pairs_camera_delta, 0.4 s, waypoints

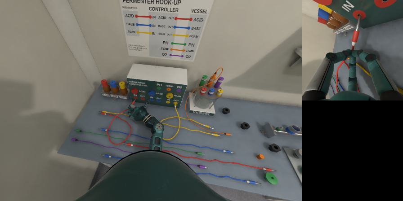R -142 60 782, -67 -20 71, 30 80 51, 1, tips 0 -11 154, 6 3 153, -7 4 153. Base. Camera 695, 0 -61 -79

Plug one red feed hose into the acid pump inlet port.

position x=-6 y=-3 z=+10 rotation rx=-0.1 ry=+0.0 rz=+0.0 grip=+24 thumb thumb_x=+0 thumb_y=+25 thumb_z=-16 index index_x=-28 index_y=-17 index_z=-24 middle middle_x=+26 middle_y=-15 middle_z=-22 | base forward=+0 left=+0 turn_left=+0.0
